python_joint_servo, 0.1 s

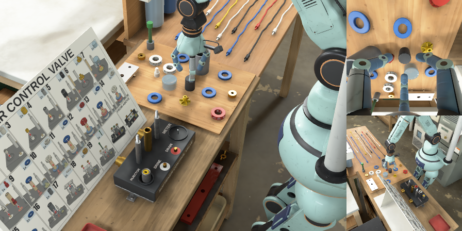R joints 6 28 116 1 31 -67, 430 -45 83, 0 0 -100, 51 86 0, 57, tips 0 -36 147, 32 18 147, -31 18 146. Torso joints 309. Base. Camera -49 1047 1067, 31 -63 -71, -89 -45 1
arm.servo_j([0.104, 0.483, 2.026, 0.023, 0.546, -1.164])
arm.gripper.move(0.057)
arm.move_thumb(0.000, -0.036, 0.147)
arm.move_index(0.032, 0.018, 0.147)
arm.move_middle(-0.031, 0.018, 0.146)
torso.move(0.309)
base.move(0.000, 0.000, 0.000)

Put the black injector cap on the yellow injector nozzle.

arm.servo_j([0.104, 0.488, 2.030, 0.027, 0.533, -1.168])
arm.gripper.move(0.055)
arm.move_thumb(0.000, -0.034, 0.147)
arm.move_index(0.029, 0.017, 0.147)
arm.move_middle(-0.029, 0.017, 0.146)
